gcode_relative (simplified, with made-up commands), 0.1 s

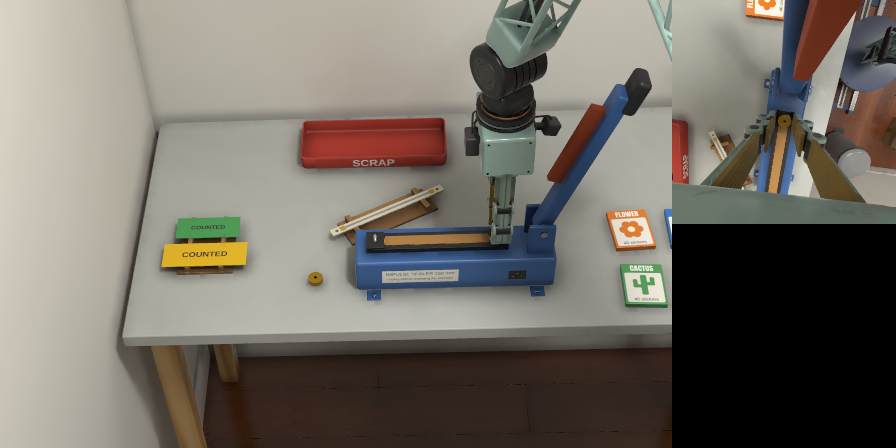R 367 -561 117, -2 0 -100, -2 100 0, 33. Base. Camera 553 740 1486, 5 -69 -72, -100 -1 -5

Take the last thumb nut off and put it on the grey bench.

G91 G1 X0.6 Y0.4 Z0.0 A0.1 B0.0 C-8.7 S32.8
